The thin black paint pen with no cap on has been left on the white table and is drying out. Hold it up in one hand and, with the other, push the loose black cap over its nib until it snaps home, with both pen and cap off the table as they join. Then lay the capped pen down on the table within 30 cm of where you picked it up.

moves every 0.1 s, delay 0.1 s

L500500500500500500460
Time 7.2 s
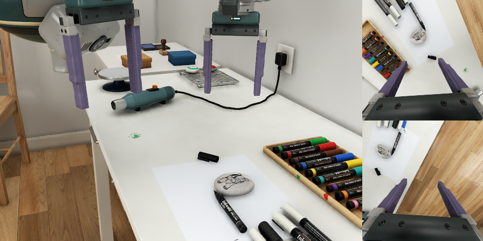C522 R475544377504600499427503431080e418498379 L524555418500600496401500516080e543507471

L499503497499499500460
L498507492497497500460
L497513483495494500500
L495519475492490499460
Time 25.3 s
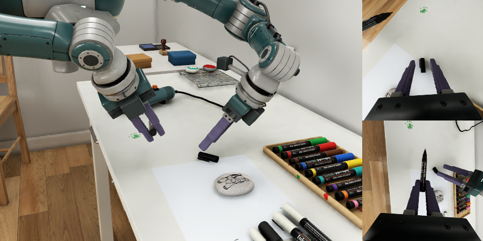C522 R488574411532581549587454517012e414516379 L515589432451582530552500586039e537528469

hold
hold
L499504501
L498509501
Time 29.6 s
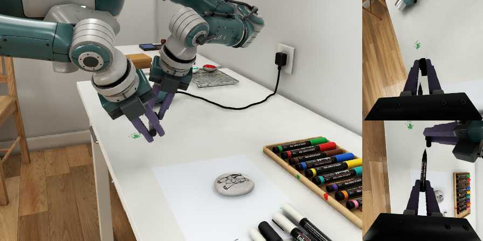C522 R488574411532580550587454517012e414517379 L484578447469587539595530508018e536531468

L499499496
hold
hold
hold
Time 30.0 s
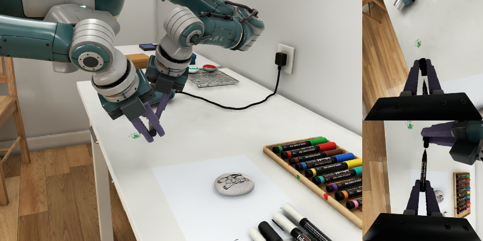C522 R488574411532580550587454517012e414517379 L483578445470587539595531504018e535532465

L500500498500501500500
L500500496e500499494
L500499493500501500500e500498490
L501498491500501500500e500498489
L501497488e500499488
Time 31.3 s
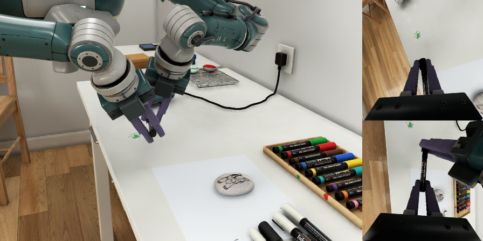C522 R489574410533581549587454517012e414516379 L484576435471586541595531502018e535530454

L501498488e501495493
hold
hold
hold
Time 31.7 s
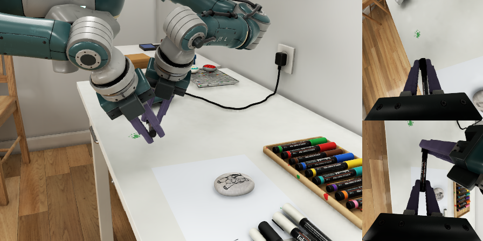C522 R489573408533581548587454517012e414516379 L484575433471586542595531502018e535529452

L500499496
L500499500
L500500504
L499501506
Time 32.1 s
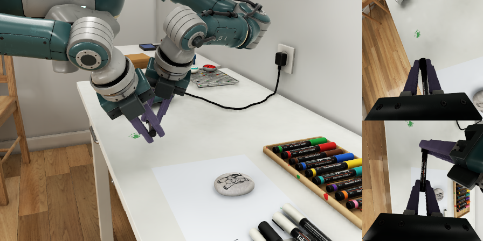C522 R489574409533581549587454517012e414516379 L484576434471586541595531502017e536529453

L499501505
L500501504
hold
L500500502
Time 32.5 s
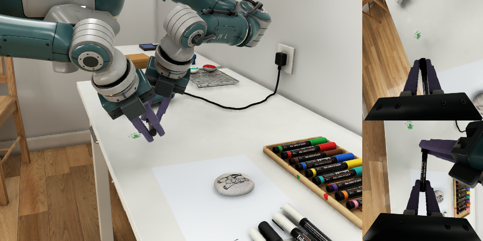C522 R488574411533580550587454517012e414517379 L484576436470587539595532502017e536528455

hold
hold
hold
R500500498500500500526
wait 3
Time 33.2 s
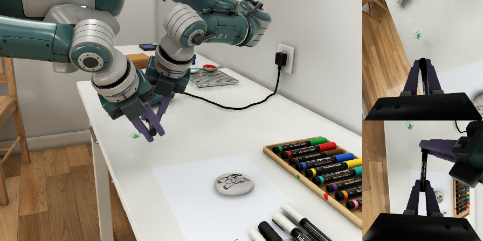C522 R489574411533580550587454517012e414517379 L484576436470587539595532502017e536528455

hold
hold
hold
hold
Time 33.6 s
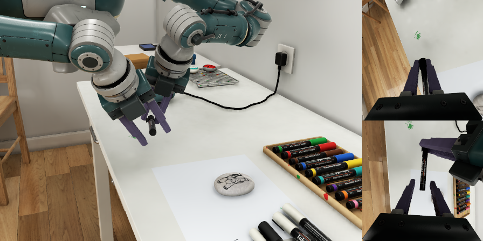C522 R488574411533580550587454517038e414517379 L484576436471587540595531502017e536528455

R500499500
R499497500
R498494498 L503501501501499499500
R497492496 L509502503503499496500
R496490494 L516506506505497493500
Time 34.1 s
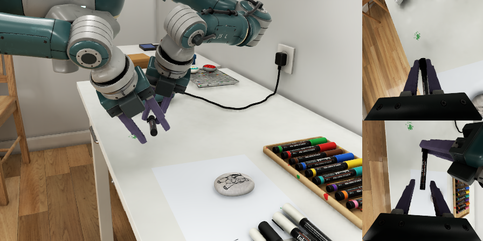C522 R488572410533580550587454517038e414516379 L485576436471587540595530503017e537528456

R494488492 L521511509508496489500
R494487492 L522516511510496487500e500498496
R495488493 L520520509511496486500e498500491
R496490494 L516521507509496487500e497501490
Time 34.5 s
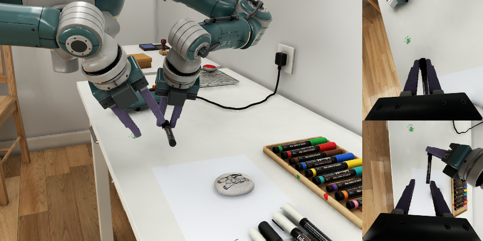C522 R486567407533580550587454517038e411514377 L493581440482585549598514511017e537527456

R497492495 L511520505507496489500e496503490
R498494496 L506519503504497493500
R498496497 L504519501
R499498498 L502518501
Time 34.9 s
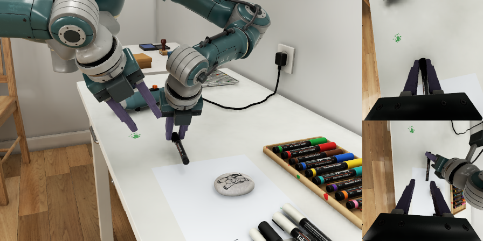C522 R485564405533580550587454517038e410512376 L497590442490582556599500517017e535529452

L502516501
L501512500
L500508500
L499505500
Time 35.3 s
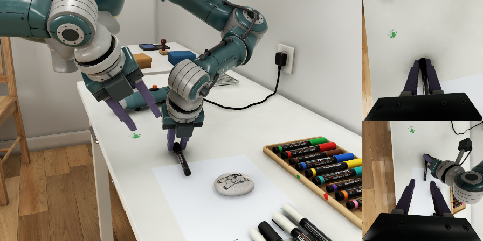C522 R484564405533580550587454517038e409511376 L498596442491582556599500517017e534531452

hold
hold
L500501500500500500523
hold
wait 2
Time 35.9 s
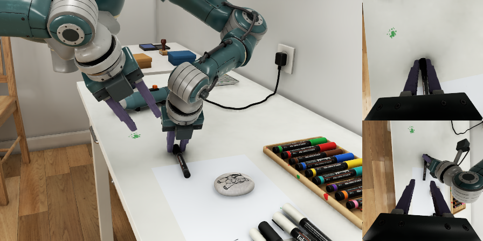C522 R484564405533580550587454517038e409511376 L498597442490582556599500517017e534531452

hold
R500499500
L501499500
hold
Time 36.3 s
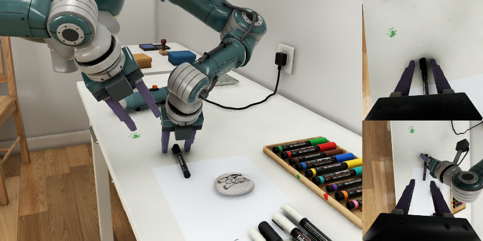C522 R484564405533580550587454517038e409511376 L498597442490582556599500517040e534532452

hold
L500495500
L500489499
L501481497
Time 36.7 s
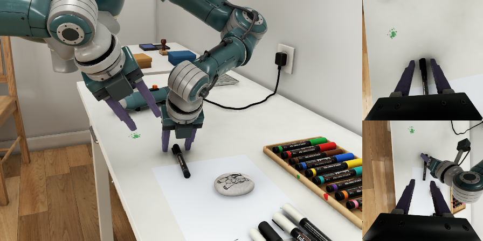C522 R484564405533580550587454517038e409511376 L498595442491582556599500516040e534531452

L501474495e506487495
L501470493e507481491
R500500500 L501470492e506479489
L502475492e504481489
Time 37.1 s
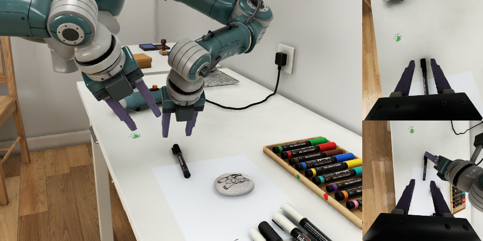C522 R484564405533580550587454517038e409511376 L498584440491582556599500516040e536526450

L502481493e503484491
L501486494
L500491496
L500496498
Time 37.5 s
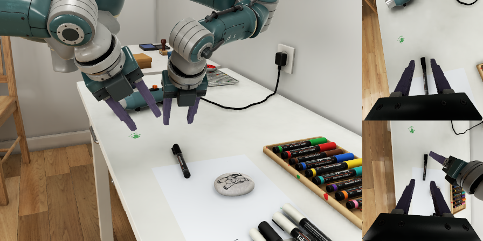C522 R484564405533580550587454517038e409511376 L499577437491582556599500516040e538519447

hold
hold
hold
hold
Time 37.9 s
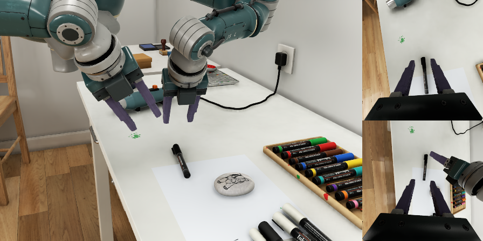C522 R484564405533580550587454517038e409511376 L499576436490582556599500517040e538519447

hold
hold
hold
hold
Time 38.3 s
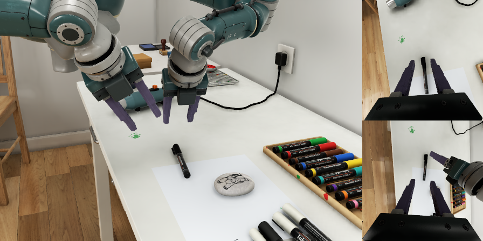C522 R484564405533580550587454517038e409511376 L499576436490582556599500517040e538519447

hold
hold
hold
hold
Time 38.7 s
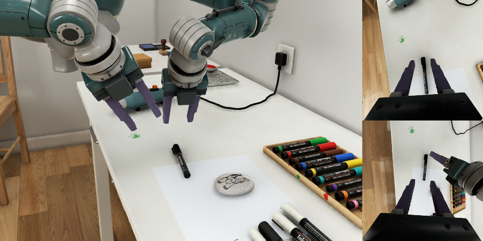C522 R484564405533580550587454517038e409511376 L499576436490582556599500517040e538519447

done
